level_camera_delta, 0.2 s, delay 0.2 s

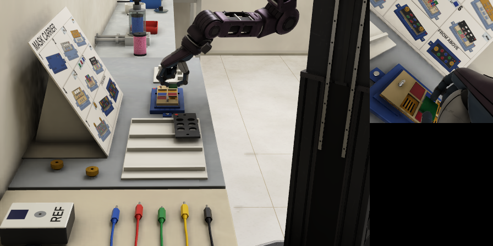R -30 471 1398, 0 100 1, -100 0 -1, 11, tips 14 22 91, 14 55 92, 5 37 56, -8 35 50, -18 34 45. Base. Camera 522, 0 38 92, 100 -1 0

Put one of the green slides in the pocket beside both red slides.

R499523480500500500489t500503499i501496498m500500500r500499501l500500500 B500500500
